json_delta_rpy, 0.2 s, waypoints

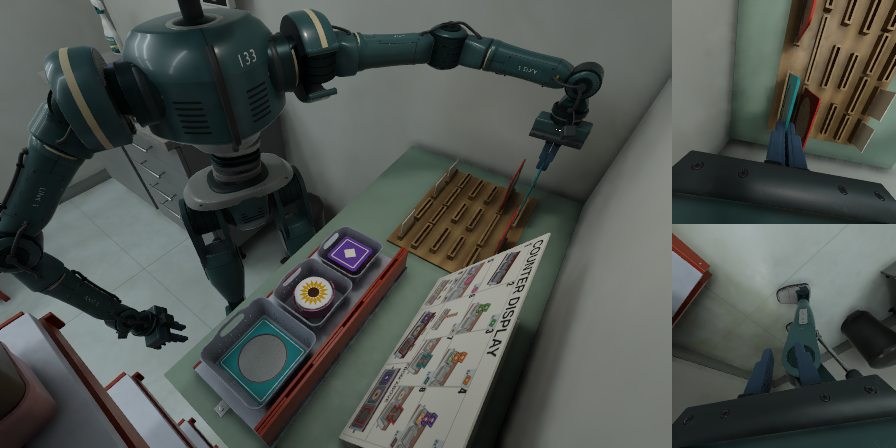R 114 -315 565, -7 41 -91, -100 2 8, 30. L 379 691 1006, 1 0 -100, -90 -43 -1, 2. Base. Camera 765 -76 1509, -64 30 -71, 45 89 -3

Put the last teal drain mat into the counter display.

{"left": {"position": {"x": 0.3, "y": -0.7, "z": 54.3}, "rotation": {"roll": -0.1, "pitch": 0.1, "yaw": 0.0}, "grip": 0.00}}
